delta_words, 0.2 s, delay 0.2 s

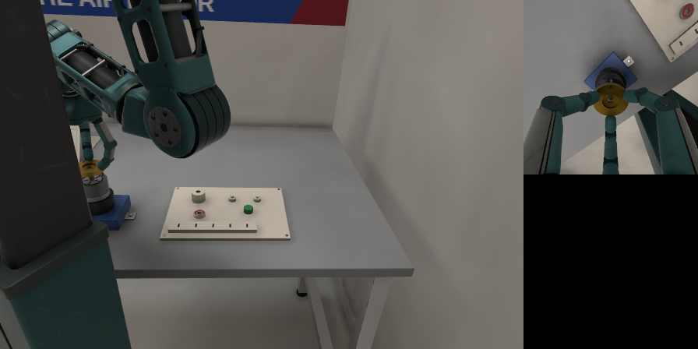R -338 345 638, 0 100 -1, 33 0 -94, 42, tips 0 -28 151, 27 15 152, -25 14 150. Base. Camera 485, 2 49 87, 100 -4 0

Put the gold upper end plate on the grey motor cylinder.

R down 5 near 1 close 15t500516493i477486489m520488490 B500500500
